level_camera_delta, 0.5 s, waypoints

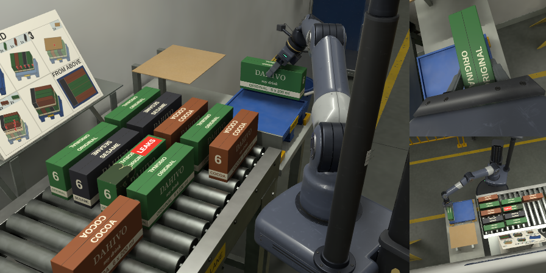R 256 738 1688, -49 83 25, 46 0 89, 58. Base. Camera 1699, 0 52 85, 100 0 0

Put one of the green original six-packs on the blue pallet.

R500510501500499500490 B500501500
